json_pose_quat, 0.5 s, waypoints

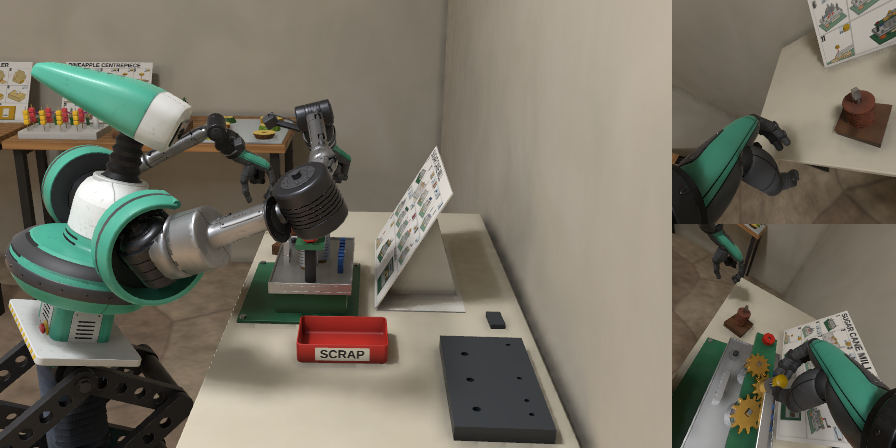R 517 -54 231, -2 5 -100, 77 63 1, 14, tips 15 32 124, 24 60 125, 7 61 125, -11 43 56, -22 42 51. L 561 350 115, 0 0 -100, -100 1 0, 38, tips 16 -20 124, 24 -73 126, 6 -73 125, -10 -40 66, -22 -40 59. Base. Camera -262 -1374 692, 50 80 -33, 85 -53 0
{"right": {"position": [0.517, -0.054, 0.231], "rotation": [0.021, -0.428, -0.904, -0.016], "gripper": 0.014, "thumb": [0.015, 0.032, 0.124], "index": [0.024, 0.060, 0.125], "middle": [0.007, 0.061, 0.125], "ring": [-0.011, 0.043, 0.056], "little": [-0.022, 0.042, 0.051]}, "left": {"position": [0.561, 0.350, 0.115], "rotation": [0.002, 0.702, -0.712, 0.000], "gripper": 0.038, "thumb": [0.016, -0.020, 0.124], "index": [0.024, -0.073, 0.126], "middle": [0.006, -0.073, 0.125], "ring": [-0.010, -0.040, 0.066], "little": [-0.022, -0.040, 0.059]}, "base": [0.000, 0.000, 0.000]}

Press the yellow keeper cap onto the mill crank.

{"right": {"position": [0.515, -0.052, 0.221], "rotation": [0.019, -0.428, -0.904, -0.013], "gripper": 0.000, "thumb": [0.017, 0.044, 0.121], "index": [0.022, 0.053, 0.123], "middle": [0.006, 0.058, 0.124], "ring": [-0.011, 0.044, 0.055], "little": [-0.021, 0.041, 0.051]}, "left": {"thumb": [0.015, -0.020, 0.124], "little": [-0.021, -0.040, 0.059]}}
